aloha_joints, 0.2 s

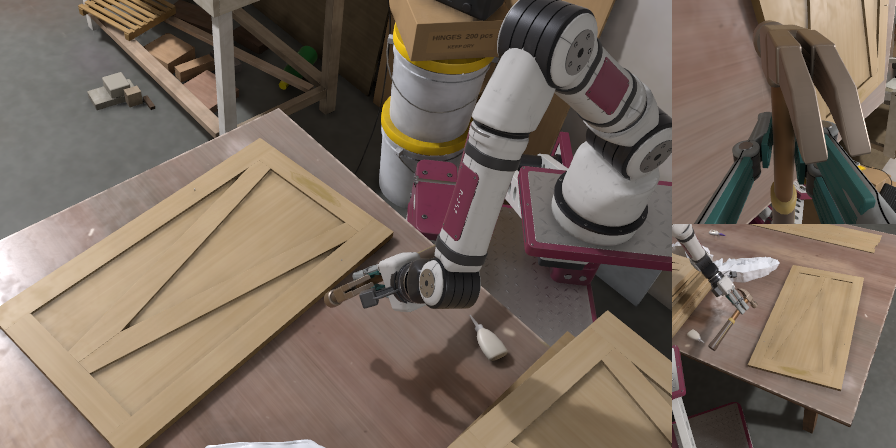R joints 57 41 18 118 -68 59 -110, 469 -405 123, -53 -41 -75, -63 -41 67, 15. Torso joints 419. Camera 1249 -463 1145, -66 -1 -75, -9 99 7
[0.996, 0.718, 0.314, 2.054, -1.187, 1.033, -1.926, 0.13, 0.419]

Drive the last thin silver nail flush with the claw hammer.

[1.055, 0.687, 0.374, 2.034, -1.130, 0.919, -2.005, 0.01, 0.419]
